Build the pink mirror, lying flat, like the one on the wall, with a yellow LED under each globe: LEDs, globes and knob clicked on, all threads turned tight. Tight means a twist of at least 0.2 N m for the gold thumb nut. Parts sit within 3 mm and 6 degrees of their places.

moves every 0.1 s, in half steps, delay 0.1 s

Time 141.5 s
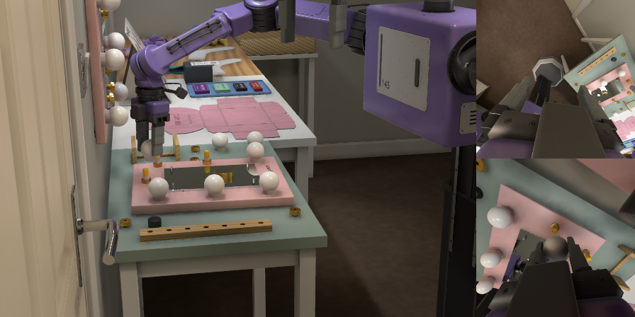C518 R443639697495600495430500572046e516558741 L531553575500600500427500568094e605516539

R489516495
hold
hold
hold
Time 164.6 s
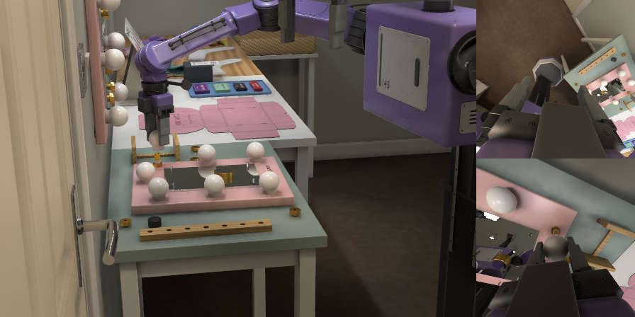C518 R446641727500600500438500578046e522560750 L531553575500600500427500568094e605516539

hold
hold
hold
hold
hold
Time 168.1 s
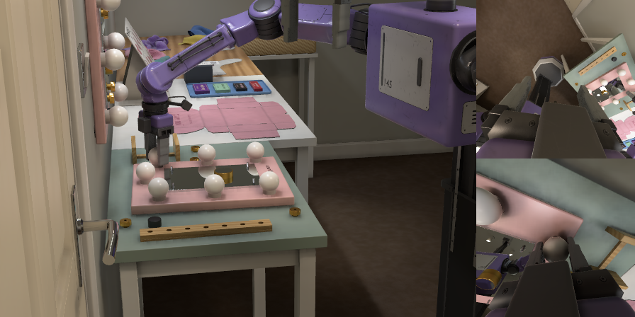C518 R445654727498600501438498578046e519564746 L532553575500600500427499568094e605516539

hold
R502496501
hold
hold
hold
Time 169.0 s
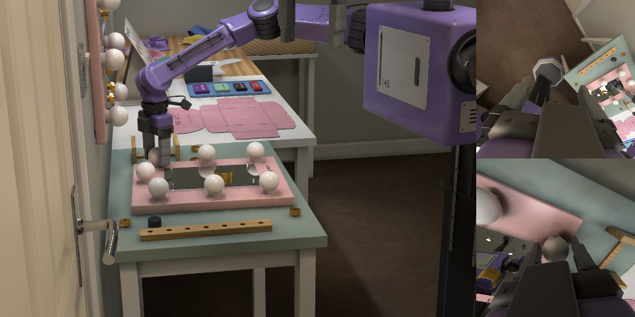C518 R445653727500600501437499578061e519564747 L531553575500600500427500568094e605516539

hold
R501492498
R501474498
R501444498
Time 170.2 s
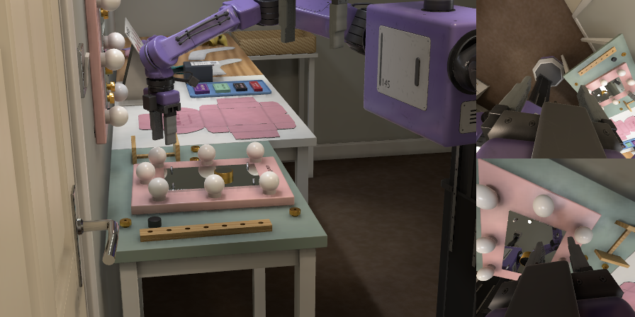C518 R454634703501600502438499578047e520554746 L531553575500600500427500568094e605516539

R533500356501500496500e460480427
R521500354501500496500e456484411
R509500351501500496500e453488396
R497500350501500496500e453498382
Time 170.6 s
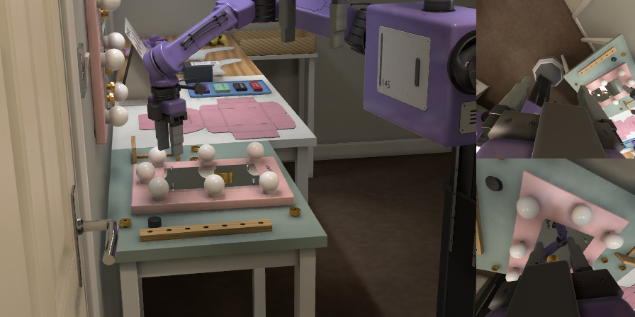C518 R458634681503600503438499578047e514551733 L531553575500600500427500568094e605516539

R486502351501500496500e458504371
R476504353501500496500e465518362
R471510355503500497500e471536353
R472528366
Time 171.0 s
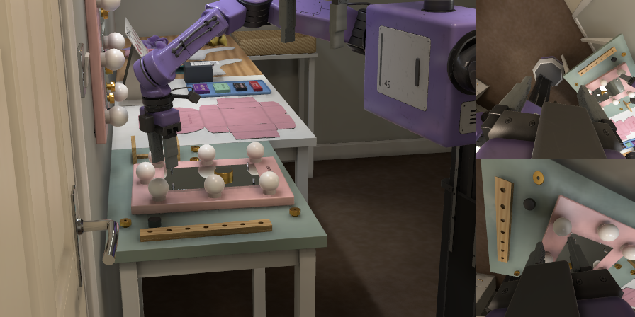C518 R455635658506600505438500578047e508553712 L531553575500600500427500568094e605516539

R474556387
R483572419
R488574453
R493556479
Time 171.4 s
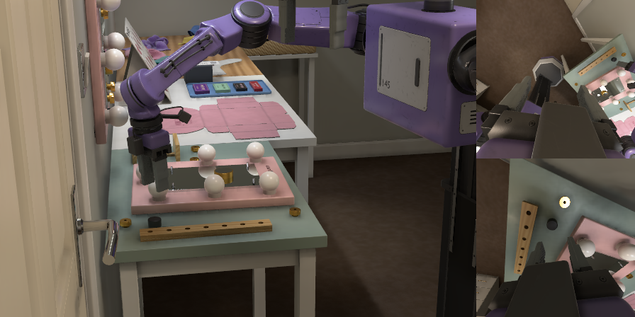C518 R453644642507600506438500578047e507563694 L531553575500600500427500568094e605516539

hold
hold
hold
R500502500
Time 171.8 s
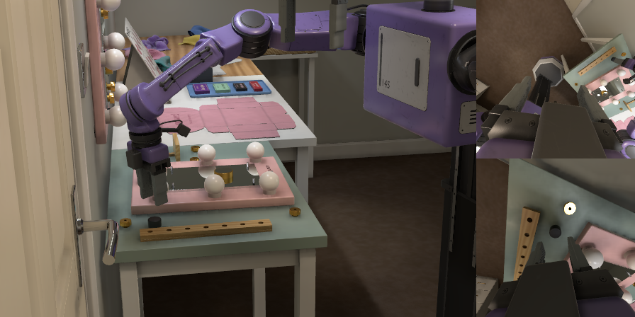C518 R452648642506600505438500578047e507565692 L531553575500600500427500568094e605516539

hold
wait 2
R499514502
R499530502
R499552502
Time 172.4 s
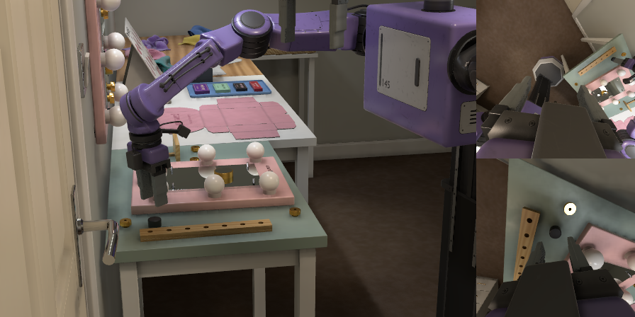C518 R452649642506600505438500578047e507566692 L531553575500600500427500568094e605516539

R500566500
R500566500
R500556500
R500534500
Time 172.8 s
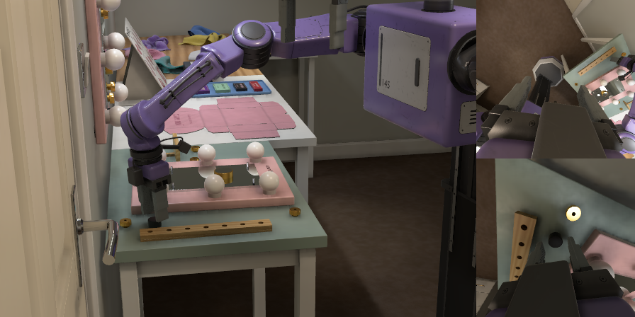C518 R452660642506600505438500578047e508573689 L531553575500600500427500568094e605516539

hold
hold
R502502501500500500460
R502502501500500500460
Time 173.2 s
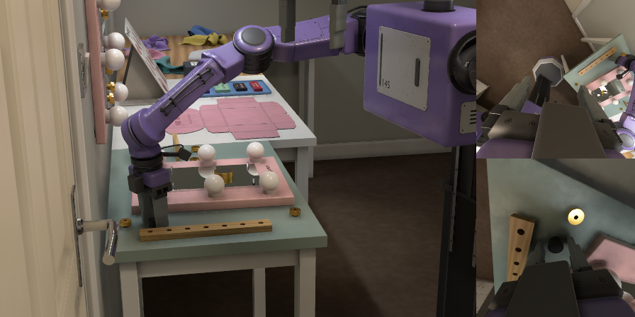C518 R452662642506600505438500578029e508574688 L531553575500600500427500568094e605516539

R500500500498500499471
hold
hold
R500500500500500500500
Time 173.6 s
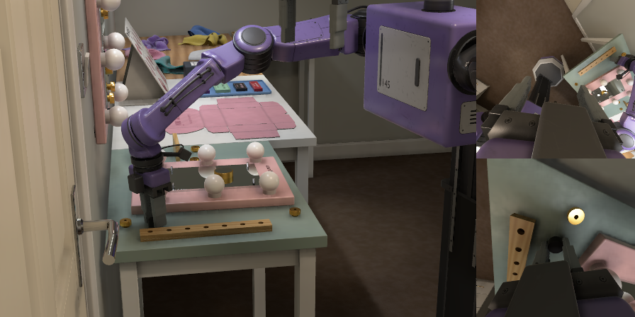C518 R452662642506600505438500578029e508574689 L531553575500600500427500568094e605516539

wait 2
R500482500
R501458502
R507422506e490448537
R515394514
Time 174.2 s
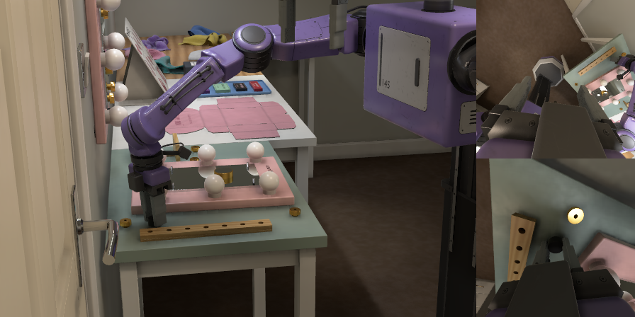C518 R452658642506600505438500578029e507570691 L531553575500600500427500568094e605516539

R536386535500504500500
R560394555501510498500
R586426579501516498500e514406626
R603458594501518498500e524426635
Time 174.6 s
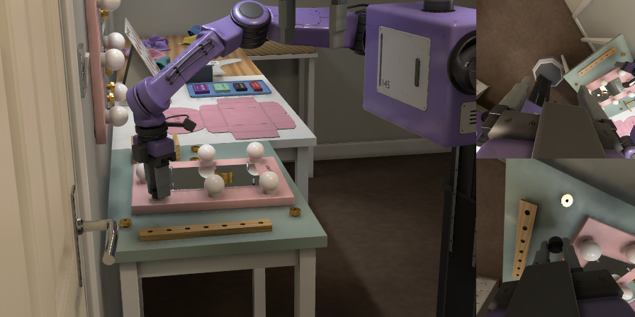C518 R457642647505600505440500580029e507555706 L531553575500600500427500568094e605516539

R614482601501520498500e533444637
R619494605501520498500e541456631
R621498605501520496500e550468629
R621500605501520496500
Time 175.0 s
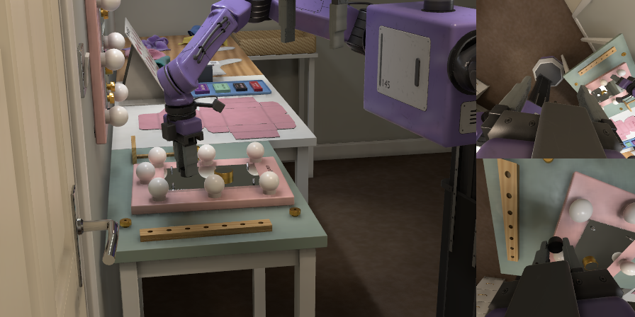C518 R474638663505600504448499586029e513547727 L531553575500600500427500568094e605516539

R621502605501520496500
R619502605501520498500e576504626
R619502605501520498500e589522632
R617502602501520498500e601548633
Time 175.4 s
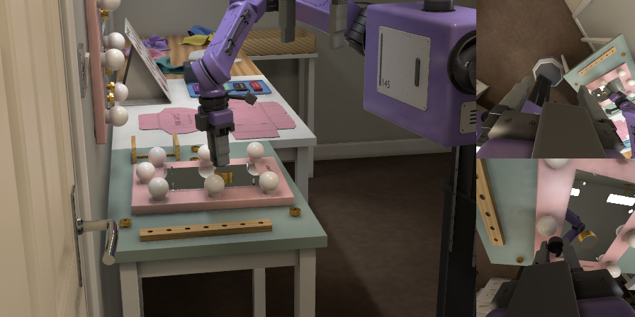C518 R490638677506600503457500590029e521545742 L531553575500600500427500568094e605516539

R608502591501520498500
R596504582501520498500
R587510569501518498500
R580532563501514498500e632686573
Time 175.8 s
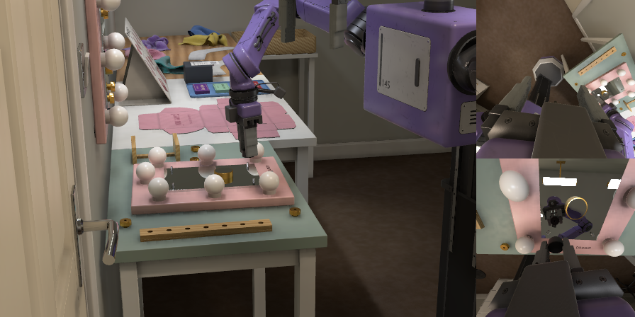C518 R507638693507600502467500594029e537554763 L531553575500600500427500568094e605516539

R574556557e637686545
R554568546e606630520
R533564532e568574508
R516544517e532532503
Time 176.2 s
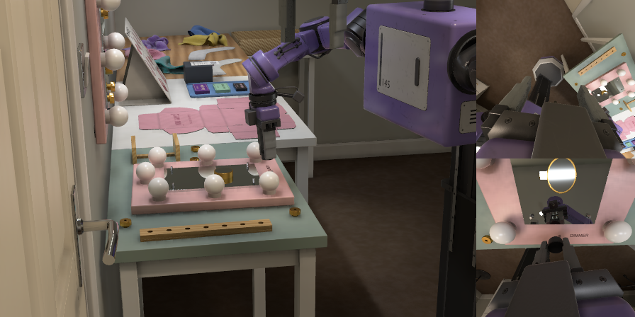C518 R519646703508600501472501596029e560584773 L531553575500600500427500568094e605516539

Re511512499
R501510502
hold
hold
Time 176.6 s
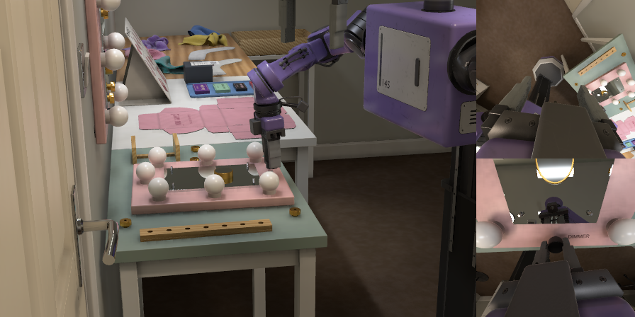C518 R520650704508600502473500596029e561586773 L531553575500600500427500568094e605516539

hold
hold
R500504500
R499510502
R499514502
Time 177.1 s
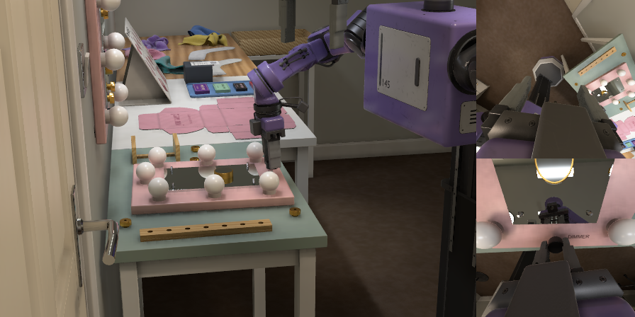C518 R520651704508600502473500596029e561586773 L531553575500600500427500568094e605516539

R500514500
R500512500
R500510500
hold
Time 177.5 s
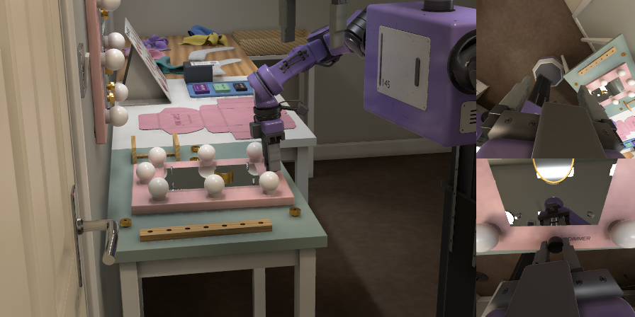C518 R520652704508600502473500596029e561586773 L531553575500600500427500568094e605516539

hold
R500502500
hold
hold
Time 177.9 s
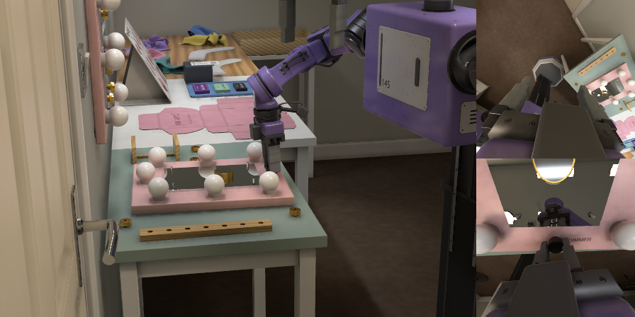C518 R520653704508600502473500596029e561586773 L531553575500600500427500568094e605516539

hold
R500510500
R500518500
R502522501e497504497
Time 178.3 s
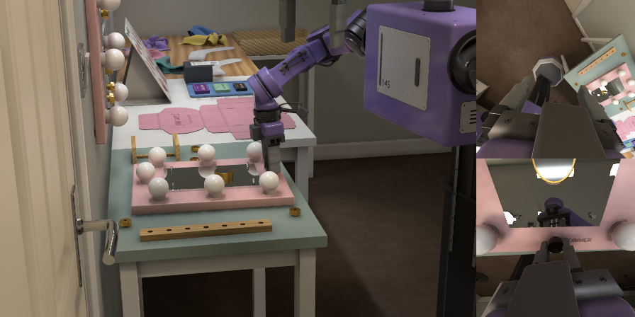C518 R520654704508600502473500596029e561586773 L531553575500600500427500568094e605516539

R500520500e498504499
R502518501e499506498
R500522500
hold
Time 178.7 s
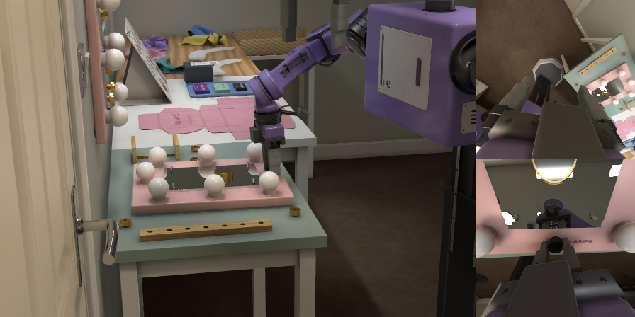C518 R520655704507600503473500596029e560585773 L532553575500600500427500568094e605516539

hold
hold
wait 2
R500508500
R502500501
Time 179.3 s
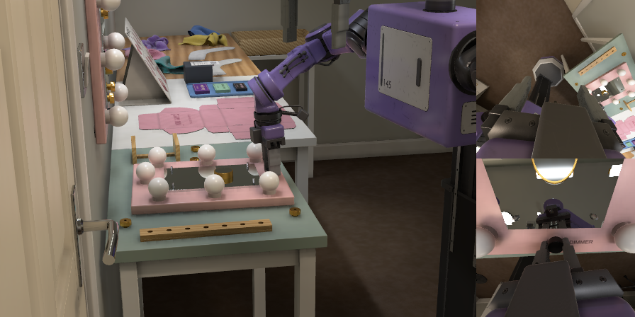C518 R520655704507600503473500596029e559585773 L532553575500600500427500568094e605516539

R502498501
hold
hold
hold
